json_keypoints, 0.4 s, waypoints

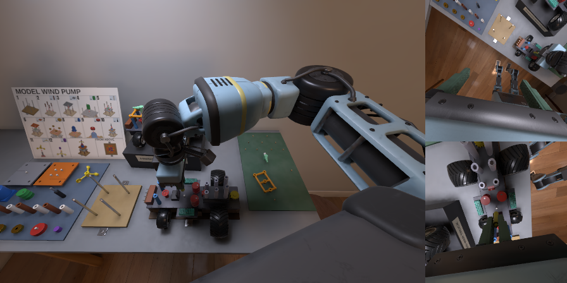R 426 -18 155, 0 -1 -100, -94 34 0, 10. L 367 225 464, 0 0 -100, 0 -100 0, 110. Base. Head -20 45. Camera 190 -27 535, 67 -24 -71, -34 -94 0
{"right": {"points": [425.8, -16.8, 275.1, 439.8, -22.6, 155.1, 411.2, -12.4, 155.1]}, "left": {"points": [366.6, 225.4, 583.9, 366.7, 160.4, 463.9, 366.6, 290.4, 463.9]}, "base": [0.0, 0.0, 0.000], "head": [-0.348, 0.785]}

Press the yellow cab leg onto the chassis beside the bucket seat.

{"right": {"points": [425.1, -16.0, 251.6, 434.6, -19.8, 131.6, 415.4, -13.0, 131.6]}, "left": {"points": [366.7, 224.9, 583.9, 366.8, 159.9, 463.9, 366.7, 289.9, 463.9]}, "base": [0.1, 0.0, 0.000]}
